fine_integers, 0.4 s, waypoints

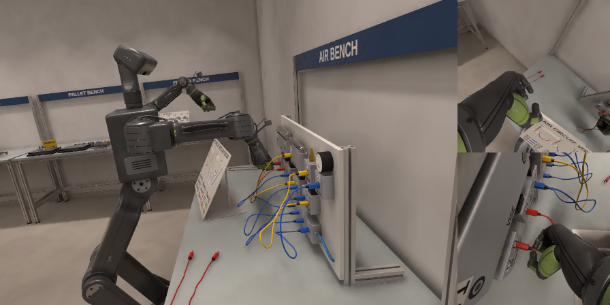R 569 28 157, 60 25 -76, -28 -82 -49, 0, tips 18 37 106, 19 57 107, 6 43 75, -10 40 66, -21 39 59. L 404 441 410, 25 -65 -72, -68 -64 35, 14, tips 17 -27 106, 17 -67 108, 7 -44 74, -10 -41 65, -21 -39 60. Base. Camera 90 -1081 554, 24 94 -25, 96 -27 -11
56876,2766,15678,-25459,6044,-7738,0,1778,3697,10589,1854,5683,10738,632,4347,7474,-994,4004,6576,-2107,3929,5944,40407,44060,40986,23317,-8233,6472,1381,1724,-2660,10613,1725,-6730,10750,657,-4353,7397,-972,-4069,6539,-2140,-3908,5968,0,0,0

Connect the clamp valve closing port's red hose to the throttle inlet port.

58313,2338,15679,-25464,6047,-7741,0,1853,3748,10586,1854,5682,10836,577,4344,7447,-939,4014,6570,-2153,3923,5916,40361,44066,40995,23315,-8230,6467,1389,1717,-2656,10605,1767,-6755,10750,657,-4356,7411,-977,-4080,6479,-2084,-3867,5943,2,-2,-2
